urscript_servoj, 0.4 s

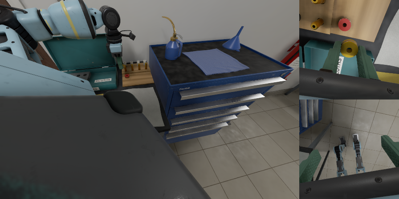R joints 155 20 -84 73 -63 115 -120, 499 -118 346, 1 0 -100, 0 -100 0, 110. L joints 72 108 -39 107 104 -89 -20, 345 574 101, 1 0 -100, -42 -91 -1, 29. Torso joints 356. Base. Head 54 49. Camera 177 63 394, 38 54 -75, 81 -58 0
servoj([2.6989, 0.3572, -1.4603, 1.2660, -1.1048, 2.0060, -2.0962]) # right
rq_move(0) # right
servoj([1.2531, 1.8839, -0.6822, 1.8710, 1.8086, -1.5521, -0.3407]) # left
rq_move(187) # left
set_torso([0.356])
set_base([0.000, 0.000, 0.0000])
set_head([0.9504, 0.8517])

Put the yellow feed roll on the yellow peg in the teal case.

servoj([1.3711, 2.1279, -0.9317, 1.9645, 1.9024, -1.4163, -0.5038]) # left
rq_move(196) # left
set_base([0.000, 0.000, 0.0002])
